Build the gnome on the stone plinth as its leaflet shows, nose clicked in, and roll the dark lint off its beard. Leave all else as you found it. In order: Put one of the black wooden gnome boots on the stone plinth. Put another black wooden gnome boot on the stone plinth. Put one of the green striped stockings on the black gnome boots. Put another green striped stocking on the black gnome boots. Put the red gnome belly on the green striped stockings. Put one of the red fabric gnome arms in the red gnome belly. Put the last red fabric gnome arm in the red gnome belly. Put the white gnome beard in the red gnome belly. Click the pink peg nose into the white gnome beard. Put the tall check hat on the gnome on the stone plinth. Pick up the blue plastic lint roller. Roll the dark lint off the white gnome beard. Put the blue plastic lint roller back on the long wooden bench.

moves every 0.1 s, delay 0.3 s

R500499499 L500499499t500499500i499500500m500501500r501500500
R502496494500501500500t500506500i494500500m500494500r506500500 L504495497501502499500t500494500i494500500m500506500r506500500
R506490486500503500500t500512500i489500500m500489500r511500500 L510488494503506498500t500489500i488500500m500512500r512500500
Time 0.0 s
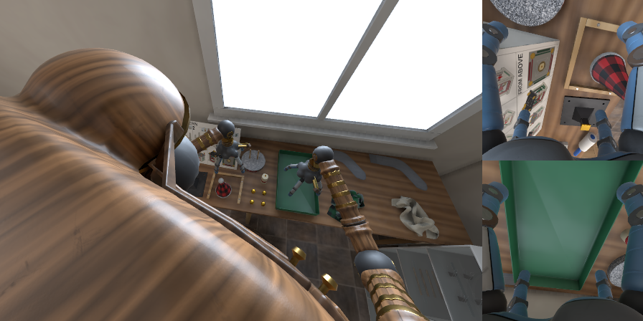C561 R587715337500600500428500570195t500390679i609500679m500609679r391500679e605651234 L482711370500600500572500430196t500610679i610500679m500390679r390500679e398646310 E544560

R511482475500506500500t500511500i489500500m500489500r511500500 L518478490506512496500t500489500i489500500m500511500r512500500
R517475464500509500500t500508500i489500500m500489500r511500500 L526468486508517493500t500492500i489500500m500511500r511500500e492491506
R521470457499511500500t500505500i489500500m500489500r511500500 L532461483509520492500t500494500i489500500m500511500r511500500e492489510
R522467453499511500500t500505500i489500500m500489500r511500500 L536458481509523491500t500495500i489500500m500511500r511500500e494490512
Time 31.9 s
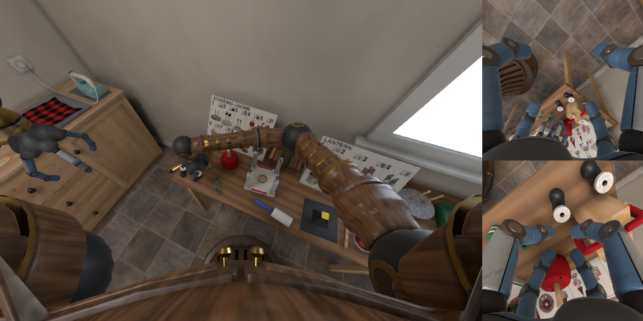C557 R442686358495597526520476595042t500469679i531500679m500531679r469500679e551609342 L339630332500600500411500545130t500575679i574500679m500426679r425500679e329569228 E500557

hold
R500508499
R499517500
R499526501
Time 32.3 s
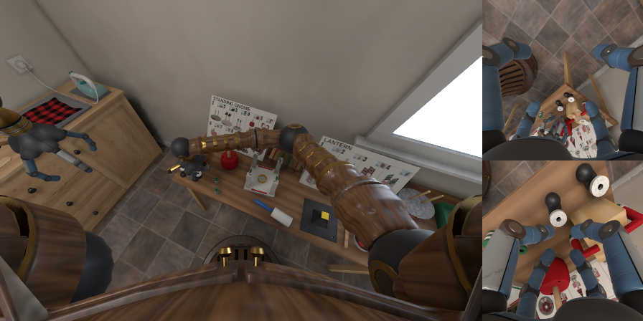C557 R441687358495596527522475594042t500469679i531500679m500531679r469500679e548610341 L339630332500600500411500545130t500575679i574500679m500426679r425500679e329569228 E500557

R498531502500500501500e494512493
R498530501e493510494
R498524501e492509494
R498517500e493507495
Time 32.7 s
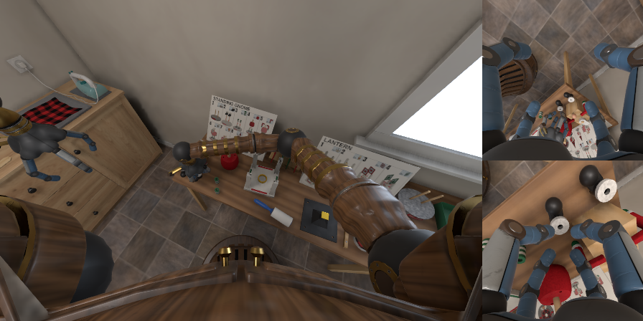C557 R439698359495596526522475594042t500469679i531500679m500531679r469500679e547614339 L339630332500600500411500545130t500575679i574500679m500426679r425500679e329569228 E500557

R499512500
R499507499
Rt500500501i497500500m500498500r503500500
Rt500501502i495500500m500496500r505500500
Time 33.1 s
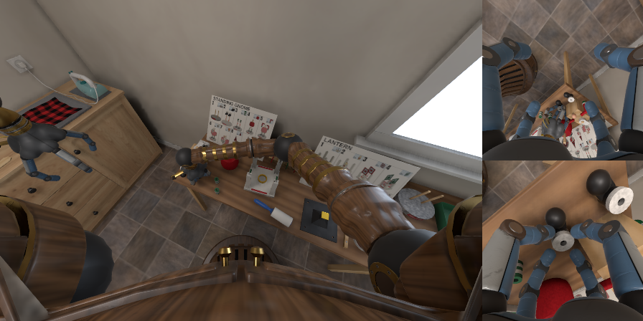C557 R438706360494596526522476595040t500471678i531500679m500531679r469500679e545617337 L339630332500600500411500545130t500575679i574500679m500426679r425500679e329569228 E500557

Ri495500500m500496500r505500500
Rt500496502i501500500m500501500r505500500
Ri501500499m500500499r505500500
Rr505500500
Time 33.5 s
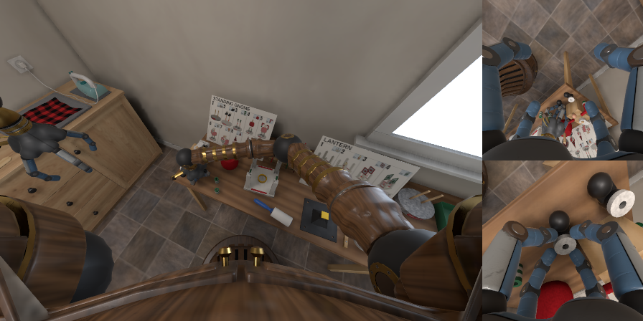C557 R438707360494596526522476595034t500476677i529500679m500530679r472500679e544618337 L339630332500600500411500545130t500575679i574500679m500426679r425500679e329569228 E500557

Rt500498501i496500498m500496498r503500498
R502501499t500502499i490500496m500491496r508500495
Rt500505498i485500494m500486494r513500493
Rt500506498i485500494m501485494r514500493
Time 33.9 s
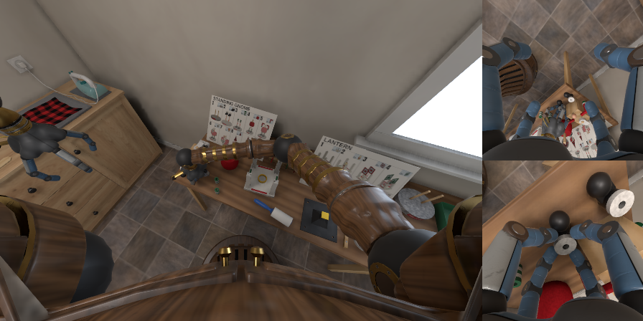C557 R438707360494596526522476595035t500476677i529500679m500531679r476500680e545618337 L339630332500600500411500545130t500575679i574500679m500426679r425500679e329569228 E500557

hold
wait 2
R504491499
R506479498
R507466497e506486508
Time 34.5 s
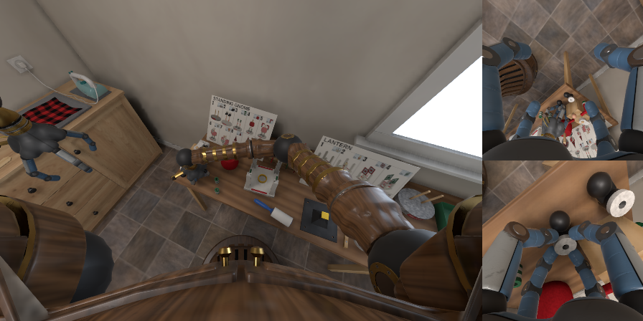C557 R438707360494596526522476595032t500477676i527500679m499529678r477500678e545618337 L339630332500600500411500545130t500575679i574500679m500426679r425500679e329569228 E500557

R508460496t500507497i485502493m501488495e506483510
R507465497e505486508
R505476497e502490505
R503486499
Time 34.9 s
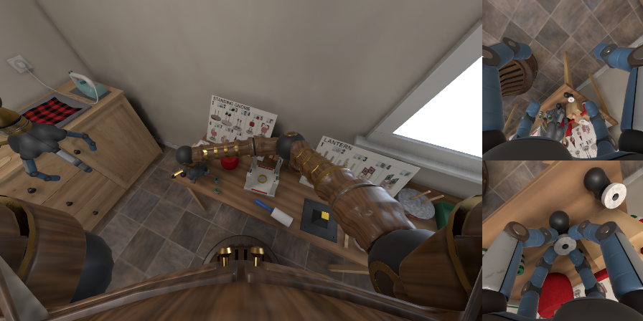C557 R440697359494596527522475594032t500477677i527499679m500528678r477499678e549613340 L339630332500600500411500545130t500575679i574500679m500426679r425500679e329569228 E500557

hold
hold
hold
R510494501
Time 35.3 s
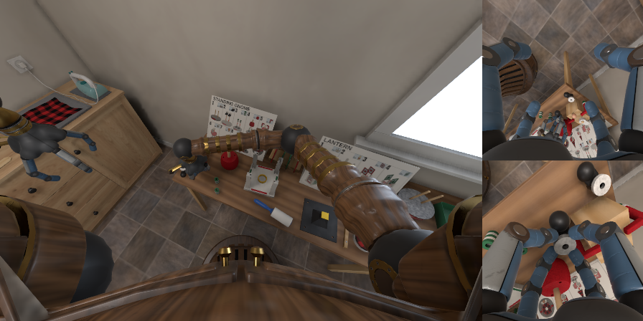C557 R442688358494596527522475594032t500477677i527499679m500528678r477499678e550610341 L339630332500600500411500545130t500575679i574500679m500426679r425500679e329569228 E500557

R521488504500499500500
R533481507e531492506
R542476510500498500500e540487507
R549472513e547486505
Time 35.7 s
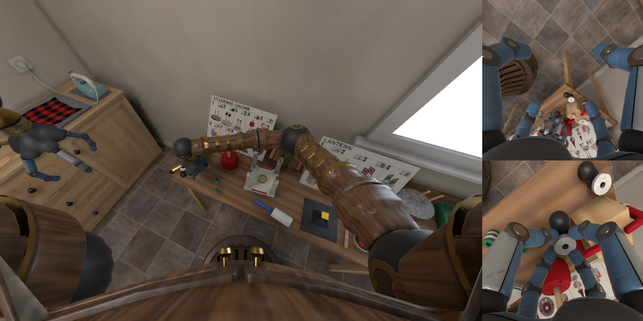C557 R445686359494596527521475594032t500477677i527499679m500528678r477499678e555610342 L339630332500600500411500545130t500575679i574500679m500426679r425500679e329569228 E500557

R553470513499498500500e550485502
R554469513499498499500e552484499
R555469513499498499500e550483496
R554469514499498499500e549481494
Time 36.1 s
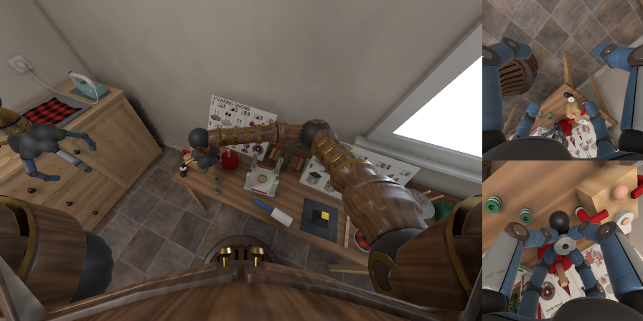C557 R463675364493596527519475595032t500477677i527499679m500528678r477499678e576604343 L339630332500600500411500545130t500575679i574500679m500426679r425500679e329569228 E500557

R554469514499498499500e547480492
R554469514499498499500e548480489
R555469513499498500500e546479486
R555469513499498500500e545480483
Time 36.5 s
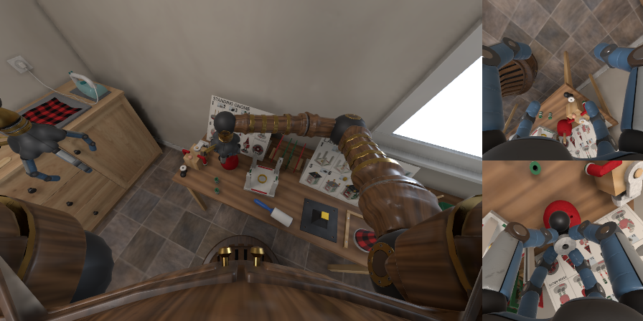C557 R483664369492596526516476596032t500477677i527499679m500528678r477499678e593598341 L338630332500600500411500545130t500575679i574500679m500426679r425500679e329569228 E500557

R555469514499498500500t500507496m501489495r512500494e542480481
R555469513499498499500e541481479
R555470512500498499500e539482477
R556473509500498500500e539483473
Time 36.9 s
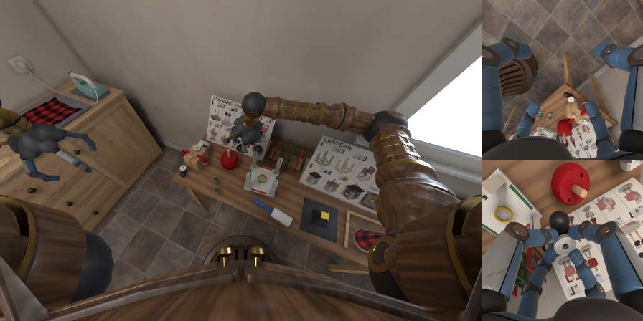C557 R507650375491596525513476596032t500477677i527499679m500528678r477499678e615590334 L338630332500600500411500545130t500575679i574500679m500426679r425500679e328569227 E500557

R559475506499497500500
R561478501
R561483497499498499500e537491462
R561486493500497499500e535491459
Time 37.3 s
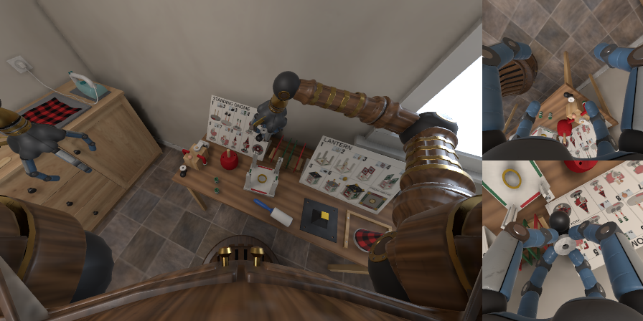C557 R531638380490596524509477597031t500477677i527499679m500528678r477499678e634582323 L338630332500600500411500545130t500575679i574500679m500426679r425500679e328569227 E500557

R561490489e533496455
R561494484499498500500e530500452
R561497482499497500500e527501450
R561499480499498500500e524503448
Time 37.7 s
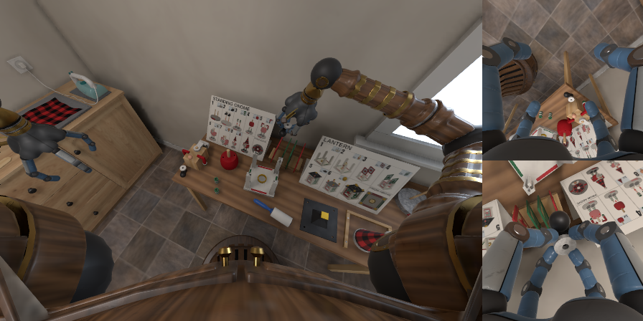C557 R557630379489597523505477597031t500477677i527499679m500528678r477499678e650578305 L338630332500600500411500545130t500575679i574500679m500426679r425500679e328569228 E500557

R560499479499498500500e520502449
R560499479499498499500e516502451
R560500479499498499500e513501452
R560500479499498500500e510500453
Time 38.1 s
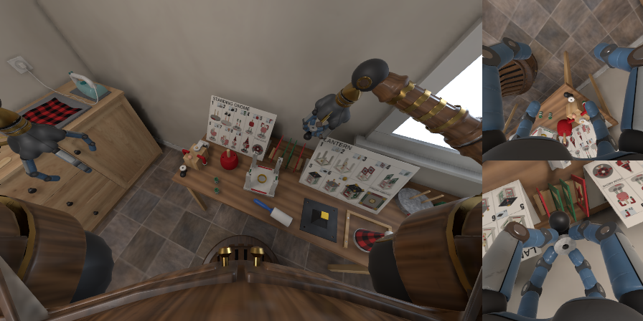C557 R584628372488597522501478597031t500477677i527499679m500528678r477499678e663579281 L338630332500600500411500545130t500575679i574500679m500426679r425500679e328569228 E500557

R560500479499498500500e508500454
R559499479499497499500e505500460
R560499479499497499500e503500463
R560500479e501500466
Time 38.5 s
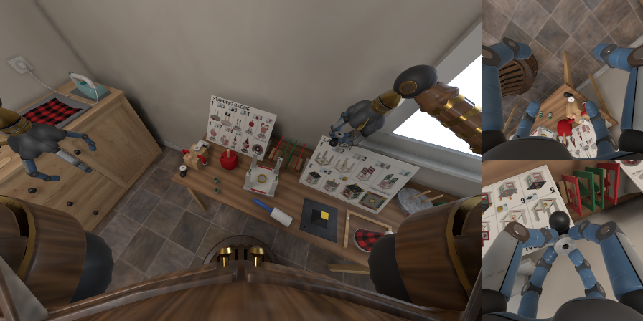C557 R610628363487597521498479598031t500477677i527499679m500528678r477499678e669580258 L338630332500600500411500545130t500575679i574500679m500426679r425500679e328569228 E500557

R559500479500498499500e500499469
R559500479500497499500e500496472
R559500479499498500500e499497477
R559499479499498500500e499496481
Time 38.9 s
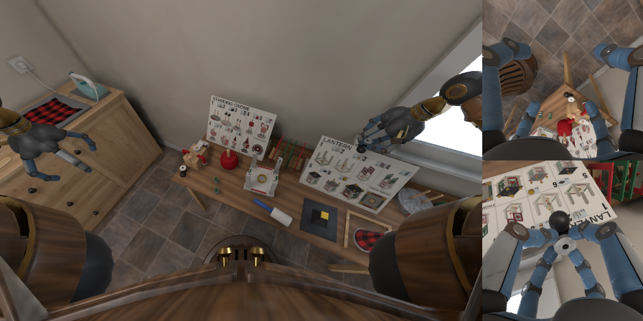C557 R637628354486597520494479598031t500477677i527499679m500528678r477499678e670581240 L338630332500600500411500545130t500575679i574500679m500426679r425500679e328569228 E500557

R559499479499498499500t500508496i484502492m500490496r512499494e499496483
R560500479500498499500e500494489
R559499479500498499500e500493492
R559499479499498499500e500494496
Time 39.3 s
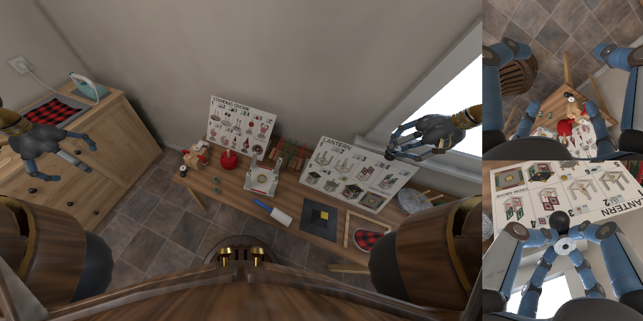C557 R662629345485597519490480597031t500477677i527499679m500528678r477499678e669580229 L338630332500600500411500545130t500575679i574500679m500426679r425500679e328569229 E500557

R559499479499498499500i485501492m502489495r512500494e501493501
R559500479500498499500e502492504
R558501479500498498500e502492506
R556508480499498498500e502496512
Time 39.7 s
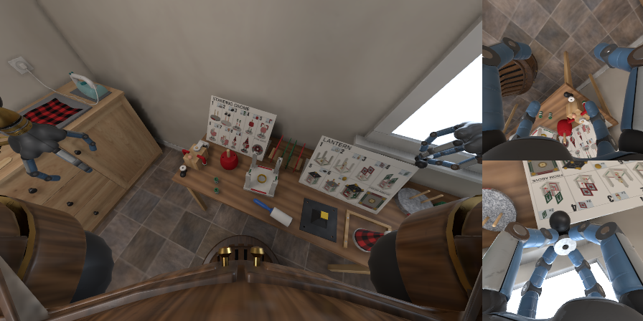C557 R689629335484597518486480597032t500478677i527500678m499529679r477499678e669578225 L338630332500600500411500545130t500575679i574500679m500426679r425500679e327569229 E500557

R551519483499498499500e501502516
R537538488e499512513
R521552493e498521510
R508555497500500498500e496525504
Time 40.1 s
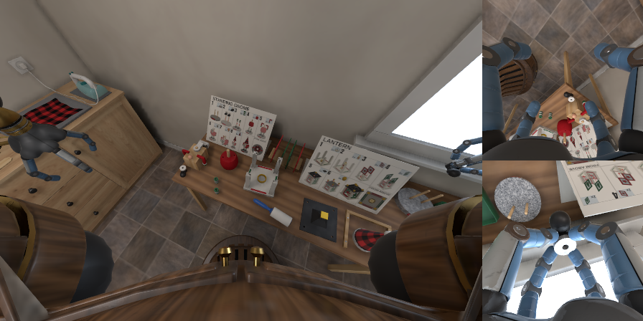C557 R715630326483597517482480596032t500478677i527500678m499529679r477499678e670575228 L338630332500600500411500545130t500575679i574500679m500426679r425500679e327569229 E500557

R501550499
R498537500i485500493m503489495r512501494
R498524500
R498511500
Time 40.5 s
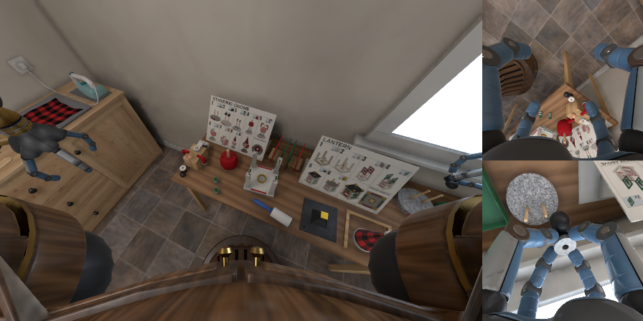C557 R726653322482597516481480596032t500478677i527500678m499529679r477499678e668585233 L338630332500600500411500545130t500575679i574500679m500426679r425500679e327569229 E500557

hold
hold
hold
hold
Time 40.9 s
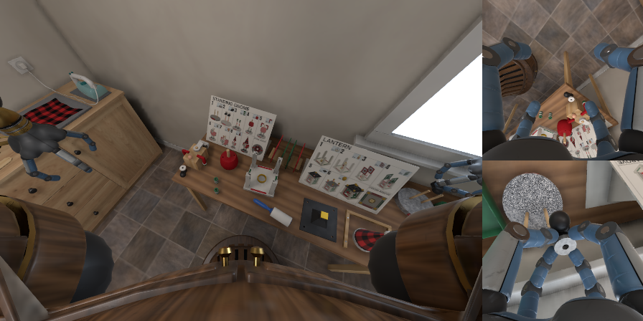C557 R726662322483597516481481596032t500478677i527499678m500529679r477499678e668589234 L338630332500600500411500545130t500575679i574500679m500426679r425500679e327569229 E500557

hold
R498498500
hold
hold
hold
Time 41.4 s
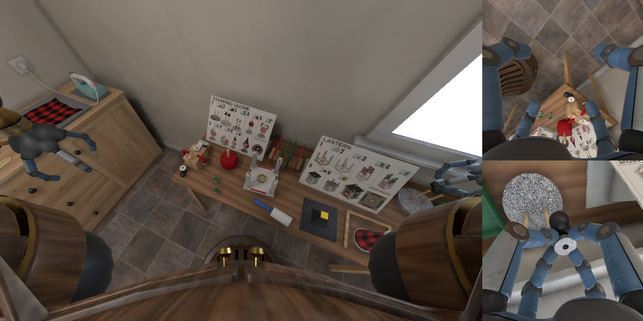C557 R726662322484597516481481596032t500478677i527499678m500529679r477499678e668589233 L338630332500600500411500545130t500575679i574500679m500426679r425500679e327569229 E500557

R503507497500499499500
R507514495500498499500
R508517495501498499500
R508515496
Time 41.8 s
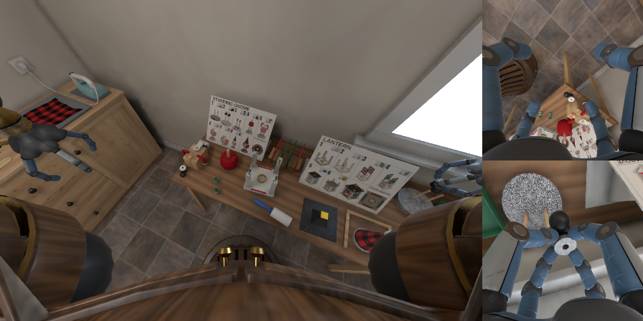C557 R726662322484597516481481596032t500478677i527499678m500529679r477499678e668589233 L338630332500600500411500545130t500575679i574500679m500426679r425500679e327569229 E500557

R504513496e499503502
R501509497
R500507499
R499507499
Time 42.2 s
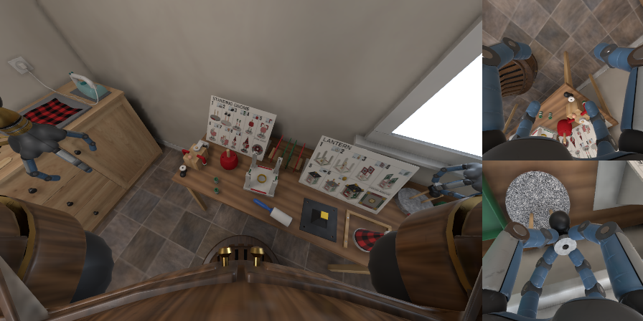C557 R729670321484597517479480596032t500478677i527499678m500529679r477499678e667592235 L338630332500600500411500545130t500575679i574500679m500426679r425500679e327569229 E500557

R499507499
R500506499
R500504499
hold
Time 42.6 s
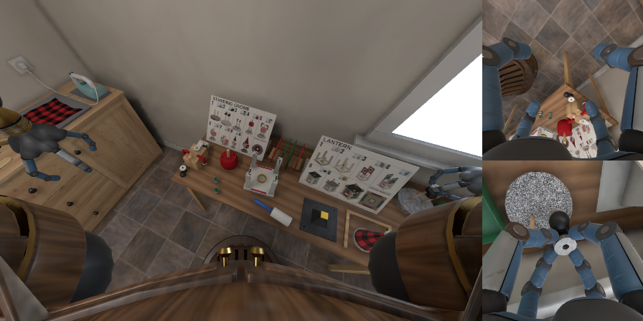C557 R729674321485597517478480596032t500478677i527499678m500529679r477499678e667594236 L338630332500600500411500545130t500575679i574500679m500426679r425500679e327569229 E500557

Ri485502493m501489496r511501495
hold
R499500499
R499507499
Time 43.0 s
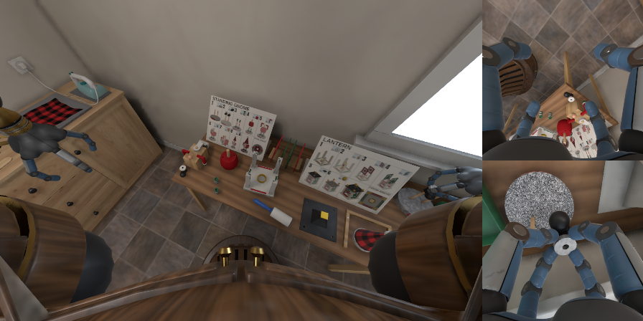C557 R730676321485597516479480596032t500478677i527499678m500529679r477499678e666595236 L338630332500600500411500545130t500575679i574500679m500426679r425500679e327569229 E500557

R499515499
R499524500
R499530500
R499531500e495512509
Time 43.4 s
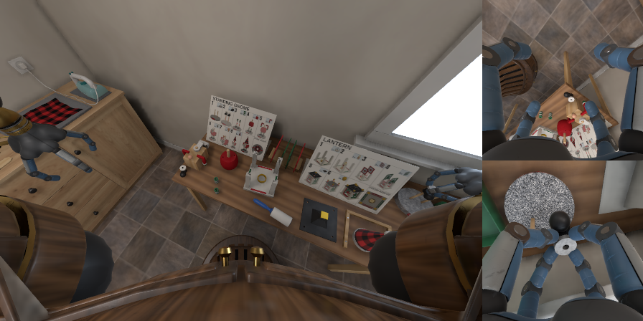C557 R730678320485597516478480596032t500478676i527500678m499529679r477500679e666595237 L338630332500600500411500545130t500575679i574500679m500426679r425500679e327569229 E500557

R499530499e496510509
R499525499
R499520499
R499514499
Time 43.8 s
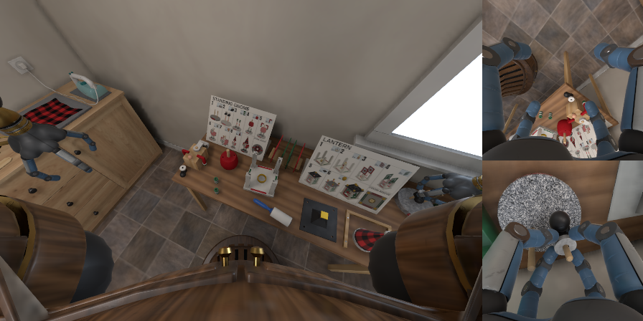C557 R729691320484597516478480596032t500478676i527500678m499529679r477500679e664601240 L338630332500600500411500545130t500575679i574500679m500426679r425500679e327569229 E500557

R499509500
R499504500
Rt499506497i489501495m501491496r509501496
Rt500502499i496500498m500497499r503500499
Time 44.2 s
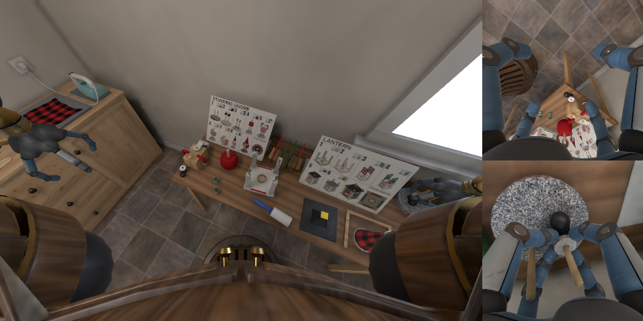C557 R729700320484597517479480596032t500478676i527500678m499529679r477500679e663605244 L338630332500600500411500545130t500575679i574500679m500426679r425500679e327569229 E500557

Rt500499500i501500500m500501500r499500500
Rt500499500i501500500m500501500r498500500
Rt500498500i501500500m500502500r498500500
Rt500497500i502500500m500503500r497500500
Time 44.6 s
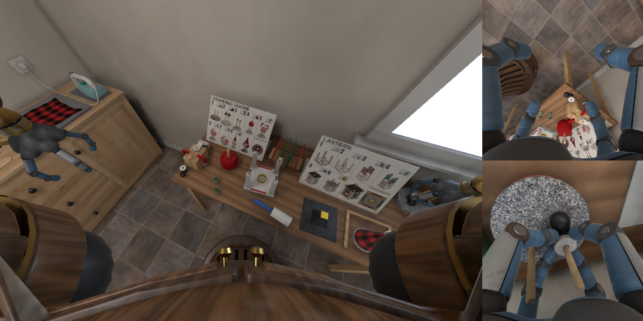C557 R730700321485597517479480596032t500477677i528500679m499529679r477500679e663605245 L338630332500600500411500545130t500575679i574500679m500426679r425500679e328569229 E500557

Rt500496501i502500500
Rt500496501m500501500
Ri500500499m500499500
Ri499500500
Rt500497501
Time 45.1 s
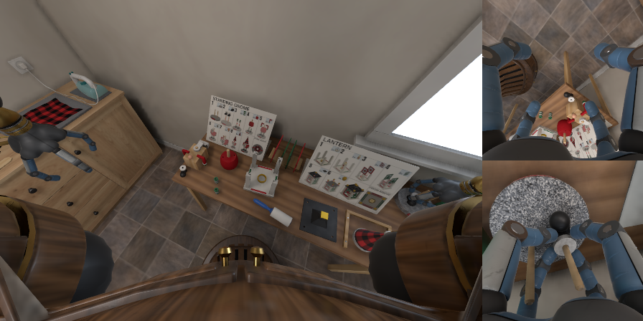C557 R729700321485597516478481596037t500476676i530500679m499533679r473500679e663605245 L338630332500600500411500545130t500575679i574500679m500426679r425500679e327569229 E500557

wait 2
R500490499t500497502
R500477499
R500461499i501500500r496500500e506483485
R500449499t500499501m501500500e508477484
R500441499t500499501e508474486
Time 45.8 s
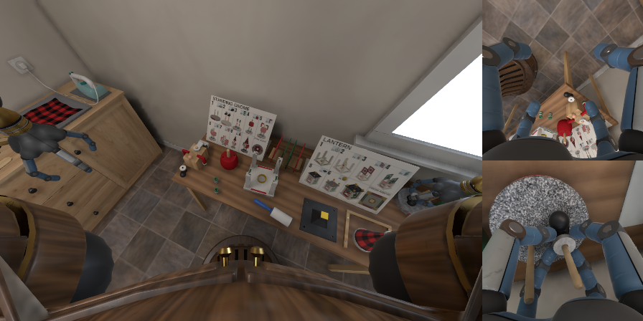C557 R729698320485597516478481596040t500472677i530500679m499532679r473500679e663604242 L338630332500600500411500545130t500575679i574500679m500426679r425500679e327569229 E500557

R499437499t500498501e508472488
R499435500e507470490
R500436499e507469494
R500436499501499501500e506469495
